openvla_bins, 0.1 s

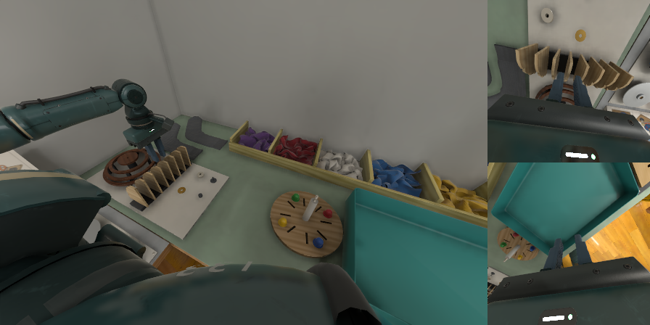R 466 125 197, -1 74 68, 56 57 -61, 24. L -292 -24 559, 0 73 68, -44 61 -65, 20. Base. Head 26 43. Camera 1327, 0 -73 -68

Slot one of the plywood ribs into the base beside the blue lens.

128 128 128 128 128 128 56 128 132 132 128 128 128 46 128 128 128 128 128
